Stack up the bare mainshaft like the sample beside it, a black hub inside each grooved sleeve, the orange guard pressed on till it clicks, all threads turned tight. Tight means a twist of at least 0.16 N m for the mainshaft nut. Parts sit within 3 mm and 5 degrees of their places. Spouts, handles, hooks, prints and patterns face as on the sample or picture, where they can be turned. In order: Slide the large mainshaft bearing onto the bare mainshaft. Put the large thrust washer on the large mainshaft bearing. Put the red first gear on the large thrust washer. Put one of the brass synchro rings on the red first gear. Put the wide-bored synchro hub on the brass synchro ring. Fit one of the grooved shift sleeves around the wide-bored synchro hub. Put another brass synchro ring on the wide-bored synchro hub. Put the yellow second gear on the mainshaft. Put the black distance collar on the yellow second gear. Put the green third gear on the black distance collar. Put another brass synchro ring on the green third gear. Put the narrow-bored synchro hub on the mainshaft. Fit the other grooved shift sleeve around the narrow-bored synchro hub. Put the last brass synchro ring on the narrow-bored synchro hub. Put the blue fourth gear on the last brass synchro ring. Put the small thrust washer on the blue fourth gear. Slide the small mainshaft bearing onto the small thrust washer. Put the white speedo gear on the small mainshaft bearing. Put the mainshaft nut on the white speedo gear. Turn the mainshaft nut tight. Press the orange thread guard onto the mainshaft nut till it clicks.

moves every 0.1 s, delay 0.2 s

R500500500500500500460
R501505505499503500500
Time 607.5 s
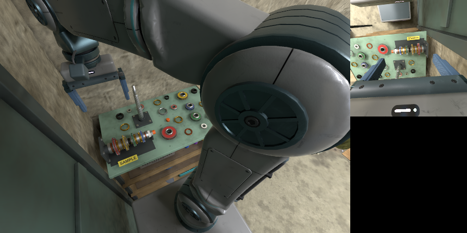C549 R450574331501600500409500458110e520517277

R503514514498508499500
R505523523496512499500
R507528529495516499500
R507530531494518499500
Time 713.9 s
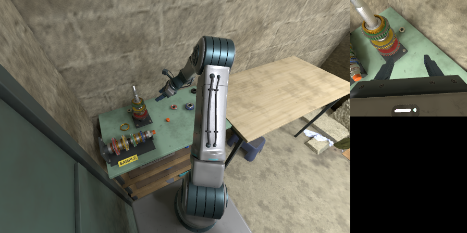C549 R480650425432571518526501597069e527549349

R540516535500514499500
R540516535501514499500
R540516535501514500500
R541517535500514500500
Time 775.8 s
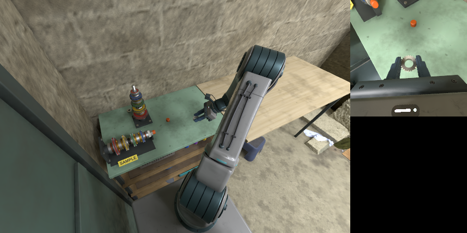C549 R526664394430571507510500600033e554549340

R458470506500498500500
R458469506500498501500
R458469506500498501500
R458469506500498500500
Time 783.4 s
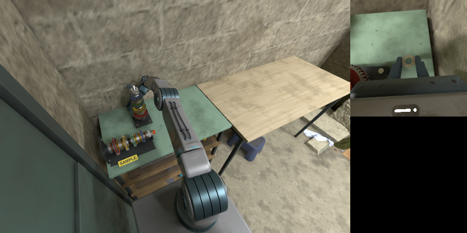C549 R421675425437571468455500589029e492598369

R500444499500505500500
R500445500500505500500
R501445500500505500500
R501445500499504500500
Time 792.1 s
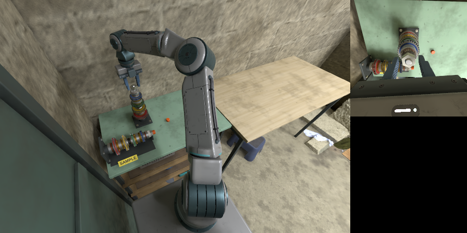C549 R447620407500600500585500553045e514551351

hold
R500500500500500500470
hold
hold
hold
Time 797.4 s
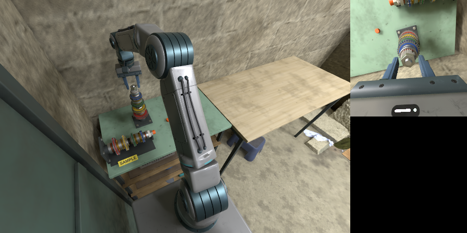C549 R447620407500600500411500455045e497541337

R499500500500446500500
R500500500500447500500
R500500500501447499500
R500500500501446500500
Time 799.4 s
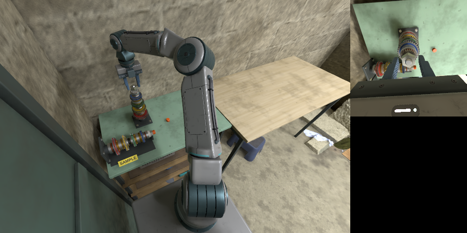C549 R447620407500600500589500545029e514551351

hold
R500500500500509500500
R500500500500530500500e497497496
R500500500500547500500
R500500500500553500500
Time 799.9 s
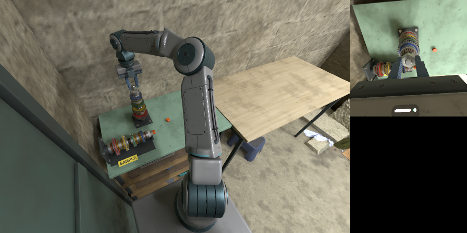C549 R447620407500600500594500535029e513550350

R500500500500554500500
R500500500500555500500
R500500500500555501500
R500500500500554501500
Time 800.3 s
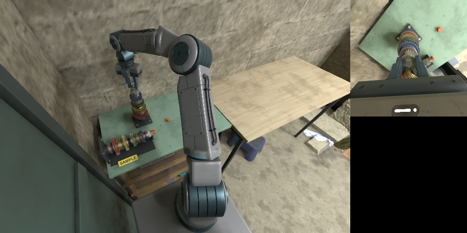C549 R447620407501600500591499458029e508546346

R500500500500554501500
R500500500500555501500e493495494
R500500500500555501500
R500500500500555501500
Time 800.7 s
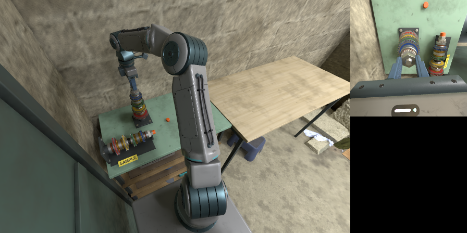C549 R447620407501600500531500405029e504544343

R500501500500554501500
R500501500500554501500
R500501500500555501500
R500501500500555500500
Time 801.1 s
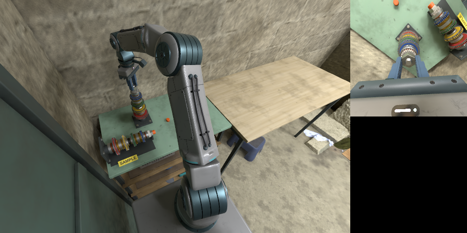C549 R447620407501600500452500412029e500542339

R500501500500554500500
R500501500500554501500
R500501500500555501500
R500501500500555501500
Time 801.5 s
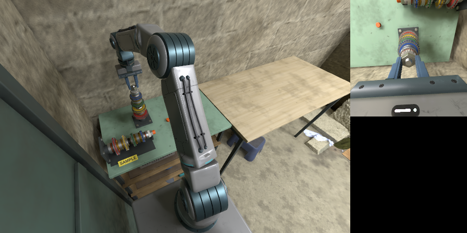C549 R447620407501600500403501475029e495541336

R500501500500554501500e494499496
R500501500500554501500
R500501500500555501500
R500501500500555501500
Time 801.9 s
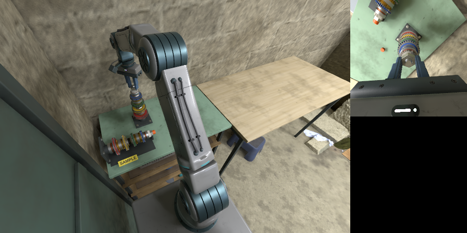C549 R447620407501600500415501553029e492540334

R500501500500555501500
R500501500500554501500
R500501500500546500500
R500501500500525500500
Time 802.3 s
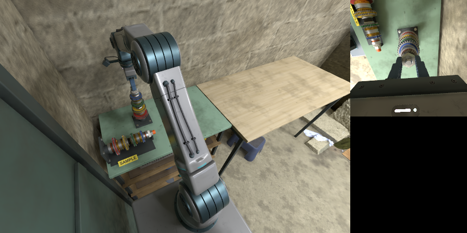C549 R447620407501600500482500598029e487540331

hold
R501501500500501500500
hold
hold
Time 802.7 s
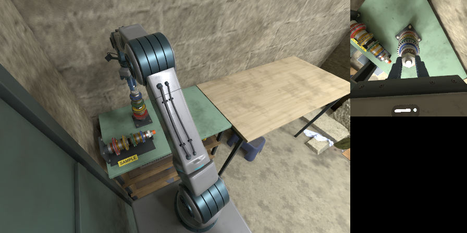C549 R447620407501600500514500599029e486540330

R500500500
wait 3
R500500500500500500516
hold
hold
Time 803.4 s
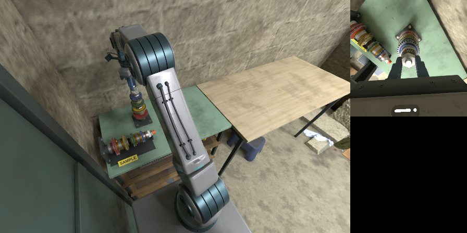C549 R447620407501600500514500599030e486540330

hold
R500500500500495500500
R500500500500475500500
R501501500500456500500
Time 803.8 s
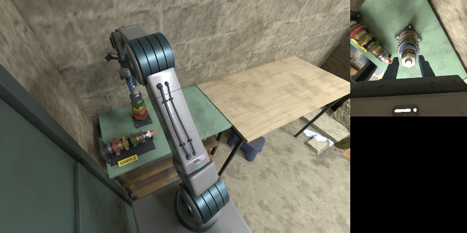C549 R447620407501600500512500599045e486540331

R501500500501448500500
R500500500500446500500
R500499500500446500500
R500500501500446500500
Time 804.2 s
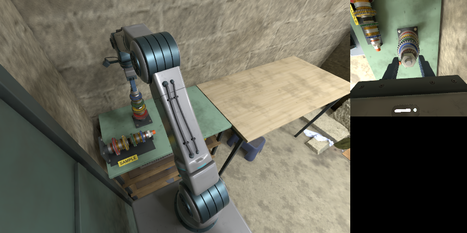C549 R447620407501600500443500582045e489540332

R500500500500446500500
R500500499500447500500
R500500500500447500500
R501500500500446500500
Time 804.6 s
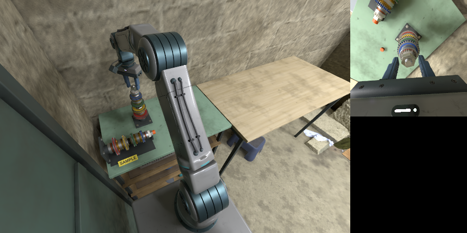C549 R447620407500600500401500516045e494540335

R500500500500446500500e512503508
R500500500500447500500
R500499500501447500500
R500499500501446499500
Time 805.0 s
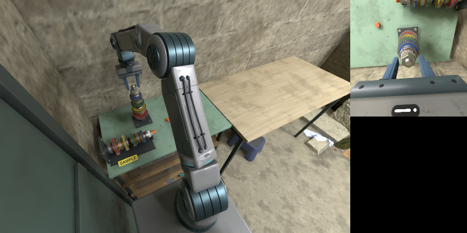C549 R447620407500600500420500440045e498541338

R500500499500446499500
R500501500500447500500
R500500500500447500500
R500499500500446500500e512506510
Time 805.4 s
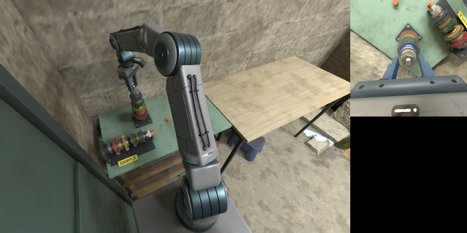C549 R447620407500600500488500401045e502542340

R500500500500446500500
R501501501500447499500
R500500500501447499500
R499500500500446500500
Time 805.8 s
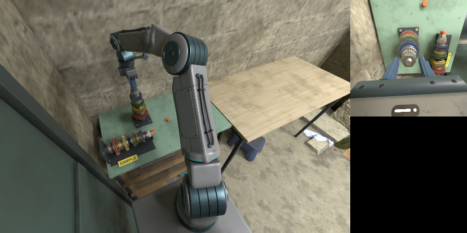C549 R447620407501600500563499423045e506545344

R501500500500446500500
R501500500500446500500
R500500499500446500500
R500500500500452500500e510509510
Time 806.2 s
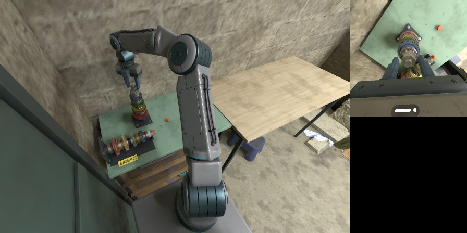C549 R447620407500600500600500493045e511548348

R500500500500471500500
hold
hold
hold
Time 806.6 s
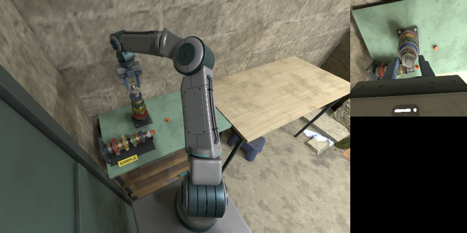C549 R447620407500600500593500538045e513550350

R501500501500500500470
hold
R500500500
hold
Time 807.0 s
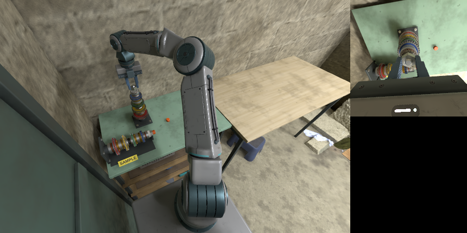C549 R447620407500600500593500538029e513550350

R500500500500506500500
R500500500500525500500
R500500500500544500500
R500500500500553500500
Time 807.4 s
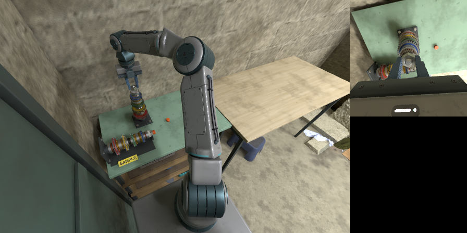C549 R447620407500600500598500522029e512549349

R500500500500555500500
R500500500500555500500
R500500500500554501500
R500500500500554501500e493495493
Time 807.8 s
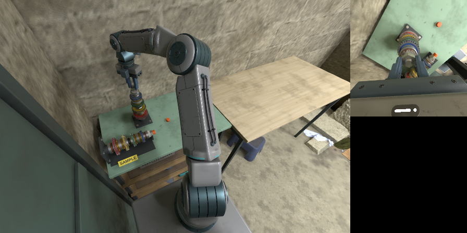C549 R447620407501600500583499445029e508546345

R500500500500555501500
R500500500500555501500
R500500500500554501500
R500500500500554501500
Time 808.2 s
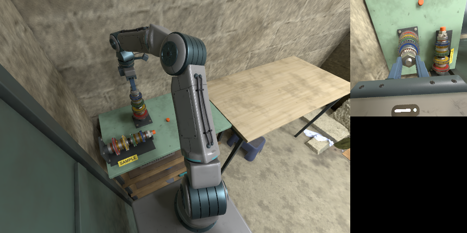C549 R447620407501600500517500401029e504544342

R500500500500555501500
R500500500500555501500
R500500500500554501500
R500500500500554500500
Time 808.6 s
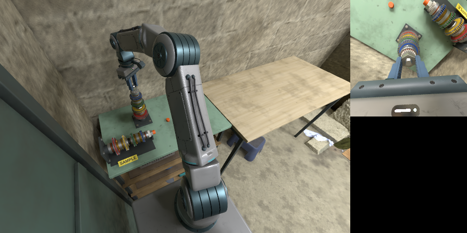C549 R447620407501600500439500420029e499542339

R500501500500555500500
R500501500500555501500e494498495
R500501500500554501500
R500501500500554501500
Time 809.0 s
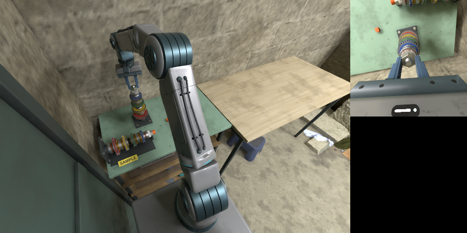C549 R447620407501600500401501490029e495541336

R500501500500555501500
R500501500500555501500
R500501500500555501500
R500501500500554501500
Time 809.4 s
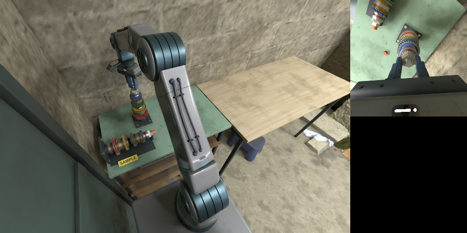C549 R447620407501600500425501566029e491540333

R500501500500554501500
R500501500500555501500
R500501500500550500500
R500501500500530500500
